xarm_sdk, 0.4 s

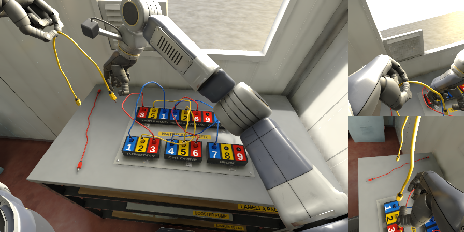R 469 220 1080, -39 2 -92, 58 79 -22, 23, tips 17 20 106, 17 73 107, 6 43 74, -10 40 66, -21 39 60. L 489 325 1241, 25 -46 -85, -97 -5 -25, 0, tips 17 -38 106, 19 -52 108, 6 -45 63, -10 -43 56, -22 -42 51. Base. Camera 113 10 1387, 68 6 -73, 9 -100 0
right.set_servo_cartesian([468.8, 219.6, 1079.8, -166.4, -18.7, 139.4])
right.set_gripper_position(202)
right.move_thumb(16.5, 20.2, 106.4)
right.move_index(16.6, 72.7, 107.1)
right.move_middle(6.1, 43.5, 74.4)
right.move_ring(-10.1, 40.1, 65.9)
right.move_little(-21.1, 39.0, 59.5)
left.set_servo_cartesian([488.9, 325.0, 1240.7, -163.6, -27.2, -94.7])
left.set_gripper_position(0)
left.move_thumb(17.2, -37.9, 106.4)
left.move_index(19.1, -51.7, 108.4)
left.move_middle(6.4, -44.9, 62.7)
left.move_ring(-9.8, -43.1, 56.0)
left.move_little(-21.9, -42.1, 50.8)
base.move(0.0, 0.0, 0.0)

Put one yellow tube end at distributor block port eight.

right.set_servo_cartesian([465.5, 222.6, 1079.2, -166.4, -18.6, 138.2])
right.set_gripper_position(131)
right.move_thumb(16.5, 25.7, 105.9)
right.move_index(17.9, 66.8, 108.0)
right.move_middle(6.1, 43.5, 74.1)
right.move_ring(-9.9, 40.0, 65.9)
right.move_little(-21.4, 39.0, 59.4)
left.set_servo_cartesian([488.9, 325.2, 1240.6, -163.6, -27.2, -94.7])
left.move_thumb(18.1, -44.6, 103.2)
left.move_index(20.3, -44.6, 104.0)
left.move_middle(6.4, -44.7, 62.9)
left.move_ring(-10.0, -43.0, 55.7)
left.move_little(-21.5, -42.1, 50.8)
base.move(-0.1, -0.2, 0.0)
